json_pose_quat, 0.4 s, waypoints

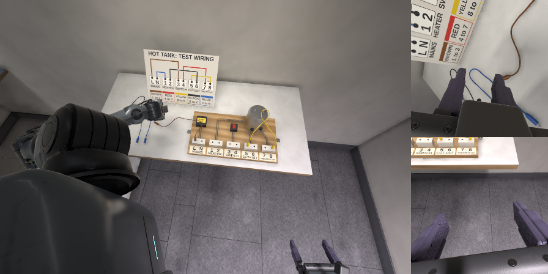R 494 -101 1062, 33 68 -65, 94 -32 14, 94. L 143 657 1002, 13 60 -79, -13 -78 -61, 40. Base. Head 71 63. Camera 181 60 1770, 15 43 -89, 95 -33 0
{"right": {"position": [0.494, -0.101, 1.062], "rotation": [0.189, -0.722, -0.552, -0.372], "gripper": 0.094}, "left": {"position": [0.143, 0.657, 1.002], "rotation": [0.322, -0.942, 0.083, -0.040], "gripper": 0.040}, "base": [0.000, 0.000, 0.000], "head": [1.238, 1.099]}

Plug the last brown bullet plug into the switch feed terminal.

{"left": {"position": [0.101, 0.670, 0.964], "rotation": [0.237, -0.938, 0.243, 0.077]}, "head": [1.236, 1.099]}
